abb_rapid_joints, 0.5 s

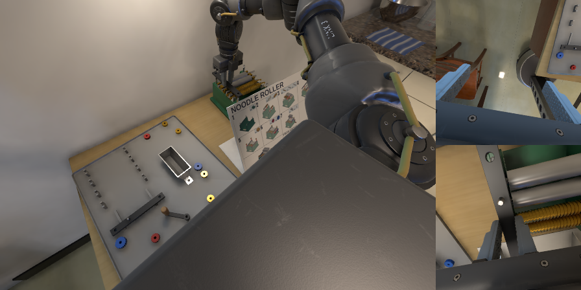R joints 103 48 -123 67 -72 17 117, 570 -521 170, -1 0 -100, -14 -99 1, 22. L joints 151 50 -135 118 -80 33 136, 420 400 396, 0 0 -100, -17 -98 0, 110. Torso joints 807. Base. Head -42 56. Camera 103 -48 671, 42 -37 -83, -67 -74 0
T_ROB_R: MoveAbsJ [102.6,47.8,-123.2,66.9,-71.8,16.9,117.1], vmax, fine, tool0;
T_ROB_R: g_MoveTo 21.5;
T_ROB_L: MoveAbsJ [150.6,50.4,-135.1,117.9,-79.7,33.4,135.8], vmax, fine, tool0;
T_ROB_L: g_MoveTo 110.0;
Set_torso [807.0];
Set_base [0.0,0.0,0.0];
Set_head [-42.0,56.0];

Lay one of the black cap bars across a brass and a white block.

T_ROB_R: MoveAbsJ [101.8,48.6,-122.5,67.8,-71.0,16.2,118.1], vmax, fine, tool0;
T_ROB_R: g_MoveTo 0.4;
T_ROB_L: MoveAbsJ [150.6,50.5,-135.1,117.9,-79.7,33.4,135.7], vmax, fine, tool0;
